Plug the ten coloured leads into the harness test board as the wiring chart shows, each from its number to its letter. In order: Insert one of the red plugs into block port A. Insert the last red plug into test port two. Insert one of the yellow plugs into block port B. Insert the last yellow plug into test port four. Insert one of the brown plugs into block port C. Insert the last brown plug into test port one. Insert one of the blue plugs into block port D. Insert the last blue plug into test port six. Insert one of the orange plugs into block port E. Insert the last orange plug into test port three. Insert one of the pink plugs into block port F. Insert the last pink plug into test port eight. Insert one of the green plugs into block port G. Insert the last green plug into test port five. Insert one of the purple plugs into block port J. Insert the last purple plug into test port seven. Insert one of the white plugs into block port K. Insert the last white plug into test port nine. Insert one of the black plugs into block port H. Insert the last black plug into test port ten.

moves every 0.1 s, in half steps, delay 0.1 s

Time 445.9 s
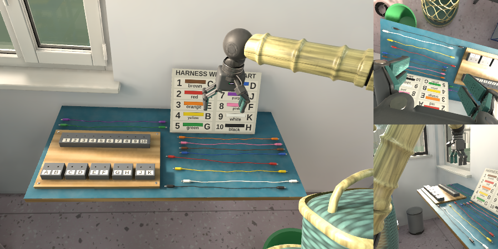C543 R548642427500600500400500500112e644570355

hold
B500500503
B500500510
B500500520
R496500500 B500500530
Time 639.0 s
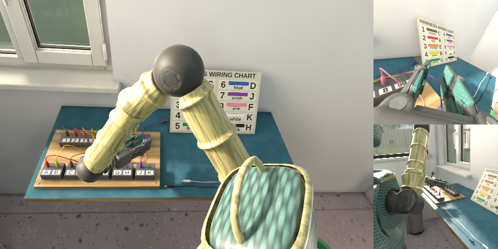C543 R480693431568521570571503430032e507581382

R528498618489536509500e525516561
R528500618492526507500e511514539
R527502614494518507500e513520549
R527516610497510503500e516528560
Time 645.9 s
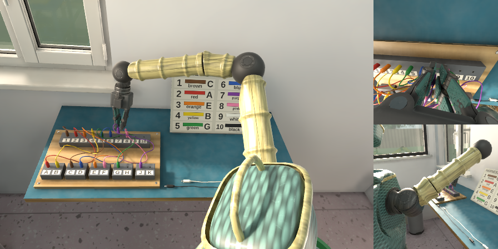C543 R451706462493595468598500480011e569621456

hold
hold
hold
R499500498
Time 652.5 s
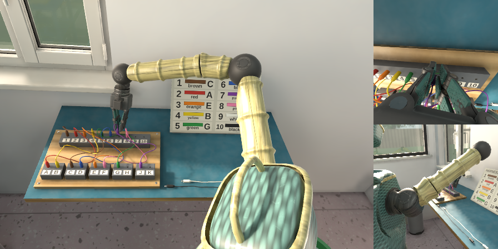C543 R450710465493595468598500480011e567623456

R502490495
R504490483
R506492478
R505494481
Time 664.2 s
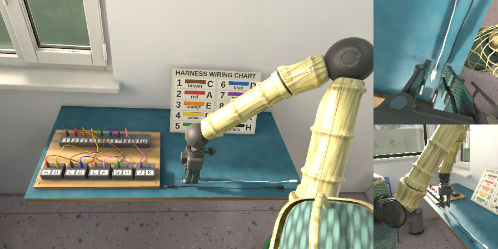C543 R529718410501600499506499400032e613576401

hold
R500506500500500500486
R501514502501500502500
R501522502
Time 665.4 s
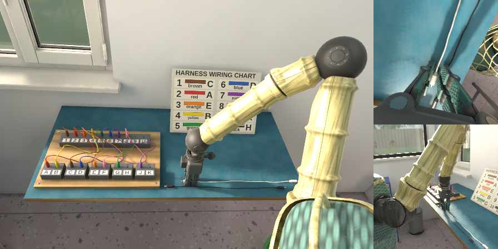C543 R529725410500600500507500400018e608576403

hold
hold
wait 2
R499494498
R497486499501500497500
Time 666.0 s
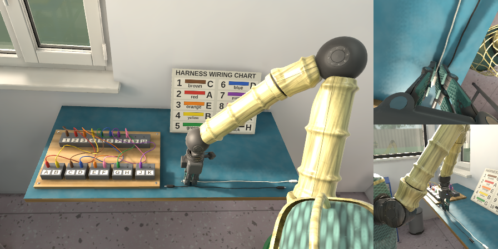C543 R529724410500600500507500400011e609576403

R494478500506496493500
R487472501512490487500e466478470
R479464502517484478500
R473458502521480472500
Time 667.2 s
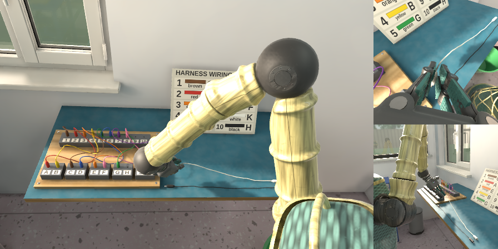C543 R512704410543572554557526422011e555564363

R449488492533470459500e383538414
R447494491533470459500e400546461
R447498491531470459500e419554513
R449502492532470461500e425558534
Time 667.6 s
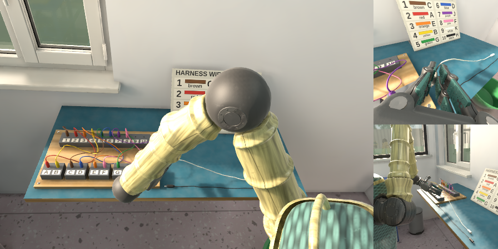C543 R502701409546546576577522440011e531572347

R455506496531472464500e426560519
R460510501528474467500e431558517
R470512510522480474500e445550509
R480514521516486481500e455540496
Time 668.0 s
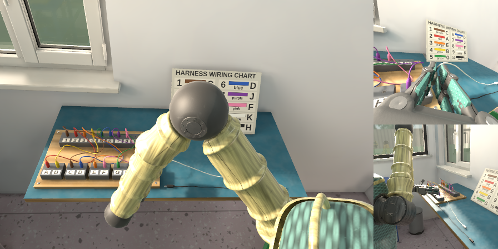C543 R490702407535512593593508464011e516584352

R489512526510490487500e471528497
R495508524506494493500e484516504
R500504522
R500502517
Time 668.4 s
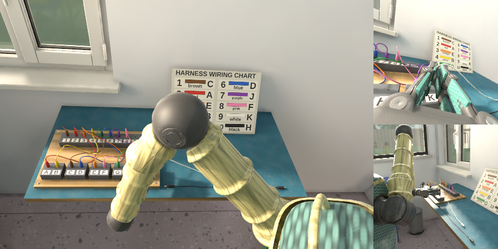C543 R487704412529500596596501471011e509590352

hold
hold
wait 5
R502502499
R502506499
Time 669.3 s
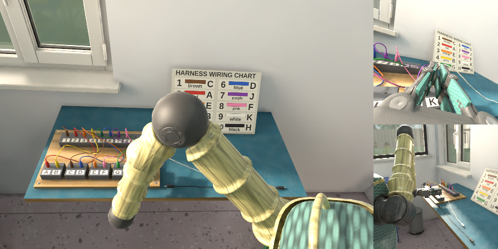C543 R487705414528500596596500472011e509591352

R500510500
R500512500
R500512500
R500512500
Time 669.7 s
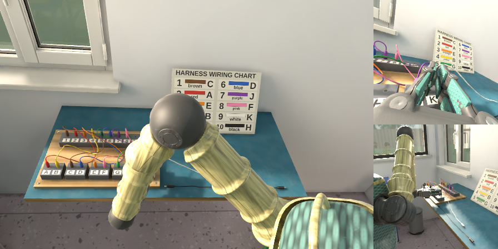C543 R487707414528500596596500472011e507592353

R500510500
R499510498
R499508498
R503512501
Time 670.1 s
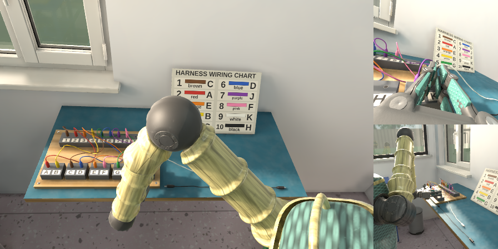C543 R487709414528499596596501472011e506594353

R503512501
R503512501
R501514502e497508520
R501516502e502510536
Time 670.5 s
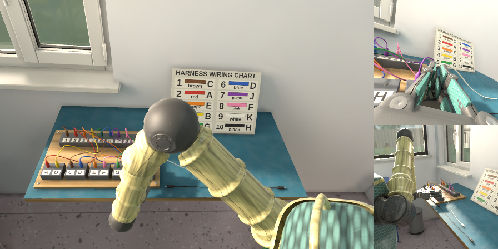C543 R487710414528499596596501472011e504595352

R503516501e506510541
R500500500500500500500e499500498
R501500502e498494486
hold
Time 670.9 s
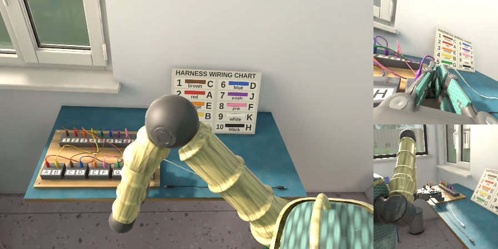C543 R487711414528498596596501472011e504596356

R501500502498500501500
hold
hold
hold
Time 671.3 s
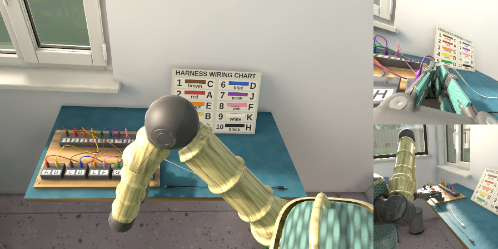C543 R487711414528499596596501472011e505596355

R503500501
hold
R503498501
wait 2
R502498499499500498510
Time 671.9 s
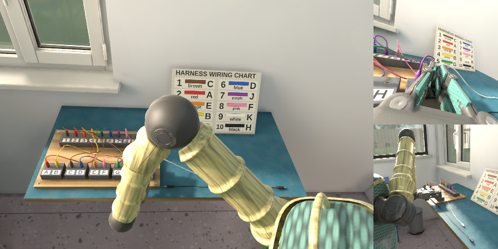C543 R487711414528500596596501472011e505595355

R502498499499500498507
hold
hold
R499498498
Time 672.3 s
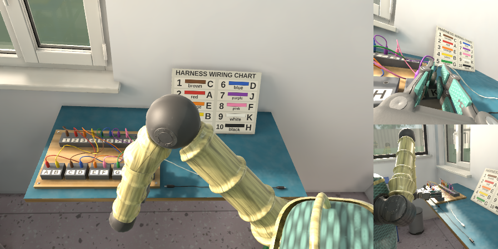C543 R487711414528500596596500472018e505595355

R498494494500502500500
R497484488501504502500
R496466484499510503500
R500450485497516503500e533466497
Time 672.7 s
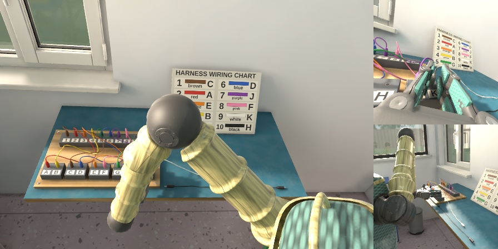C543 R486708412530500595595501470018e506594354

R510436487496526506500e545458505
R527432493494534507514e552456511
R547434498492540507500e558456520
R570446502493546509500e561462529
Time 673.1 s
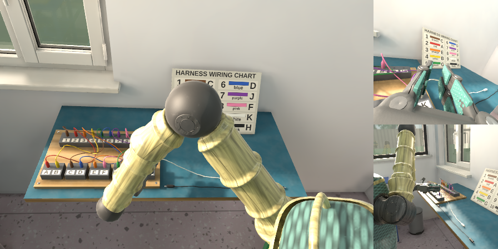C543 R490695410549506587587503451031e515585355

R593464506493550509500e553468519
R609482508493550509500e542470498
R621490505493550509500
R624496504493550509500
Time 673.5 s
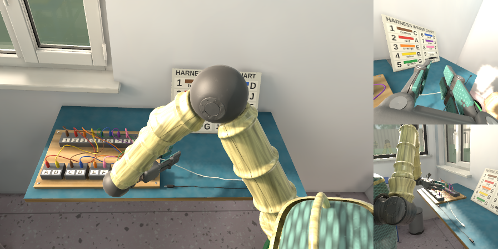C543 R511688411575515564564505424032e527577358

R629500508491550510500
R627502509491550510500e579478561
R627504505493550509500e583482566
R623512506493546509500e581488562
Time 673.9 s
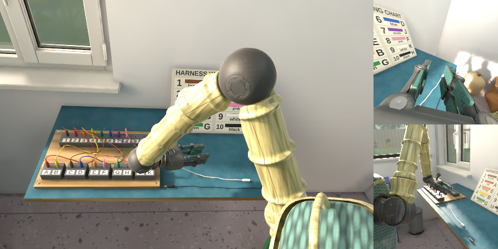C543 R538688413591524533533503406032e541572368

R621526505495540509500e573496559
R614540504496532506500e559506560
R607556502497524503500e542516561
R600568503496516502500e527524562
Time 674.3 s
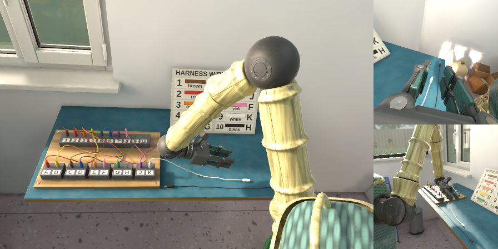C543 R563694414595530506506501400032e557571381

R589572501e512530558
R573566499501502502500e501530551
R555556497e496528543
R539544499e495526535
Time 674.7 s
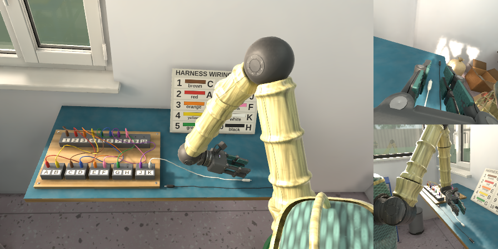C543 R581709415595531500500500400032e560577393

R522532500500500500500
R510518498
hold
hold
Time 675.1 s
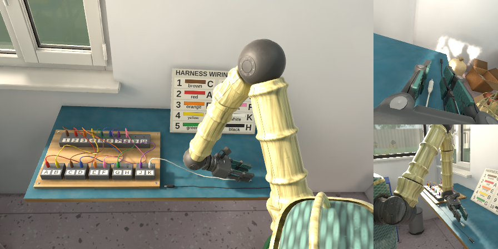C543 R585715415595530500500499400032e558581399

R500506500501500502486
R500514500502500504500
R502522499
R502526499499500503500
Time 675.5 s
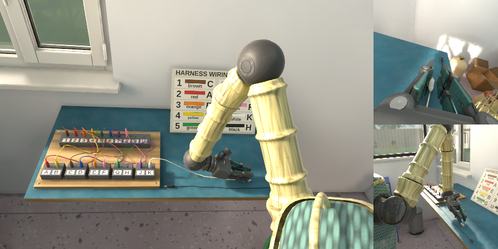C543 R585717415595532500500500400018e558582400

R500524500499500503500e497516519
R500516500e499510513
Re498506505
R499502498
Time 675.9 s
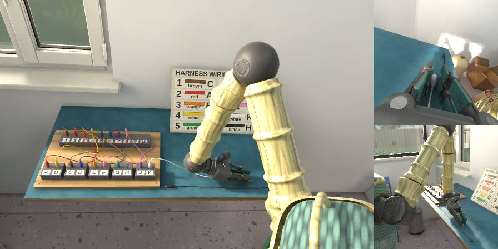C543 R586721415594533500500500400018e556585403

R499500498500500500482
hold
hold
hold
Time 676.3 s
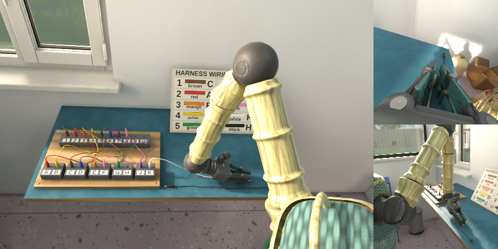C543 R585722415594533500500500400011e556585403

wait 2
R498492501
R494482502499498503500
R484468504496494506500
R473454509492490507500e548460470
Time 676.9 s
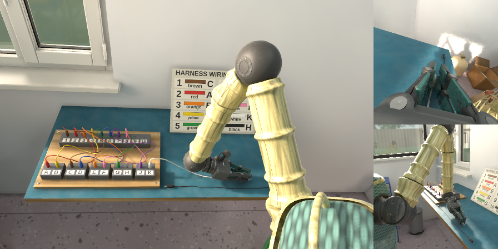C543 R585719415594534501502499400011e557584402

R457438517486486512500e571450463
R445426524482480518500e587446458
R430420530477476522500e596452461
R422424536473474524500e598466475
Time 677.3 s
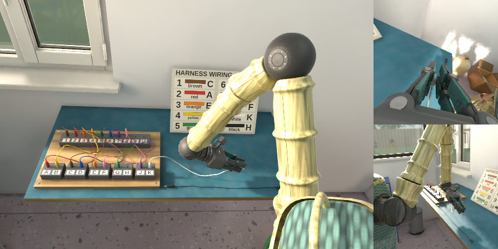C543 R574705419589546508515488402012e572573394

R413436542472472526500e586484493
R406448545472470526500e572500514
R402464546472470526500e554516532
R397478550471470529500e538528545
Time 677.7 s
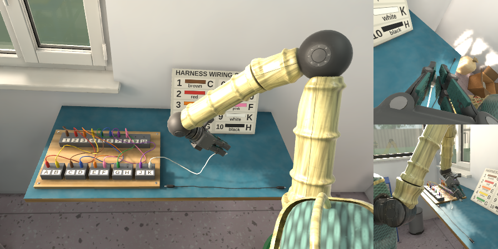C543 R555692428576564514539473412011e590569392

R394490554471472529500e524536555
R393496554473472528500e514544561
R393498554473470528500e507548564
R391500555471470529500e501552566
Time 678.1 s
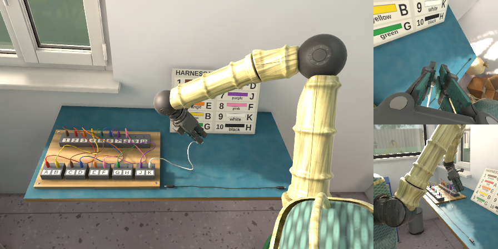C543 R532689439558580512562466429011e596576403

R391500557471470529500e494556565
R390502558472470531500e487560564
R390502558472470531500e480564562
R391504557473472528500e471566561
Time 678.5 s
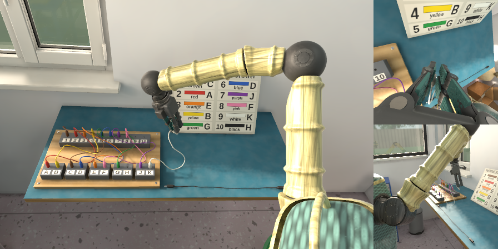C543 R508689451538592503582468453011e594588417

R390504558473472528500e463570558
R390508558472472531500
R395516555472470531500
R408528550473472530500
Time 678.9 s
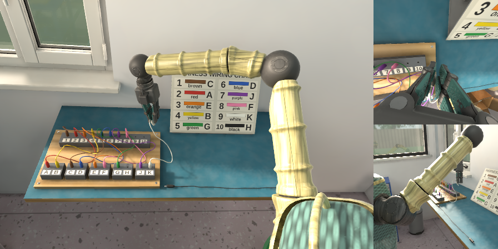C543 R484690463520597489595478478011e585602429

R423542538474474528500
R441554524476478525500
R463558504480482521500
R480554489487486516500
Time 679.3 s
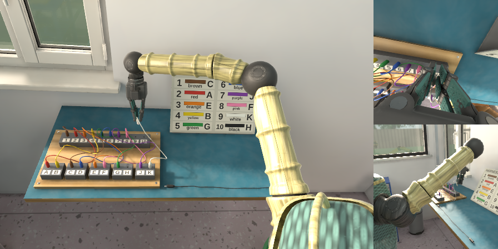C543 R469698469506596472600494499011e575618437

R493540477491492510500
R498526473496496506500
R500514478
R500504485
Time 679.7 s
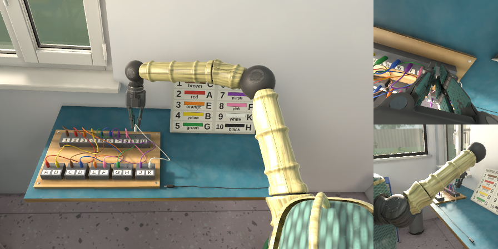C543 R468706465501595468600500506011e576624441

R501500491
hold
hold
hold
R499502498498498501500
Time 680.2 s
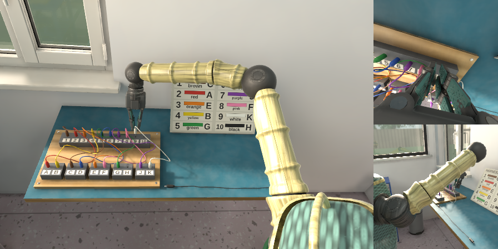C543 R468706464501595468600501505011e577623441

R499506498498494501500
R498510501498492501500
R497512499498494501500e497516508
R499510498498496501500
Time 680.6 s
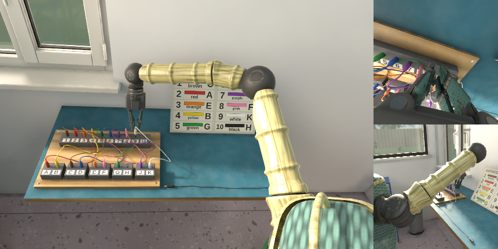C543 R468708464502594466600501509011e576624441

R500510500
R499510498
R499510498
R499510498
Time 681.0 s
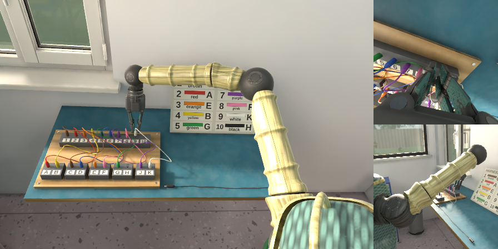C543 R468710464502594465599502511011e576627442

R500512500
R500512500
R500514500
R500516500
